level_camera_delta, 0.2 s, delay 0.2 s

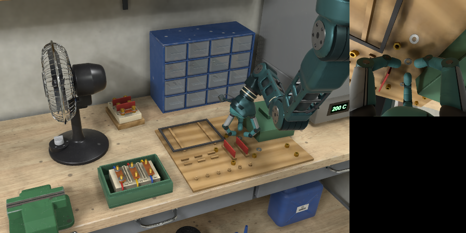R 255 804 1178, 1 100 0, 93 0 37, 32, tips 0 -25 136, 21 12 136, -21 12 136. Base. Camera 833, 1 53 85, 100 -2 0

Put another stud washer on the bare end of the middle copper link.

R500519499500500500501t500500500i500501500m500501500 B500500500
